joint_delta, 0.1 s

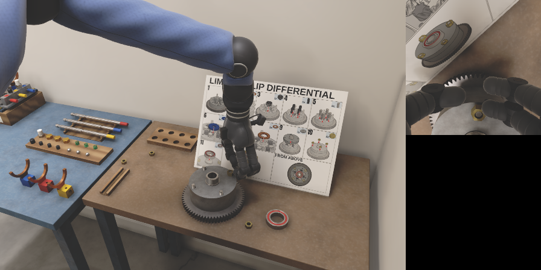R joints 113 15 111 92 62 20 -29, 586 -819 879, 0 0 -100, -98 -18 0, 19, tips 0 -20 158, 15 21 160, -15 21 160. Torso joints 616. Base. Camera -131 -587 1524, 81 -15 -57, -22 -97 -6

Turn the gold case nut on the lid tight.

R500483502517499492502501t500499501i500500500m500499500 B500500500
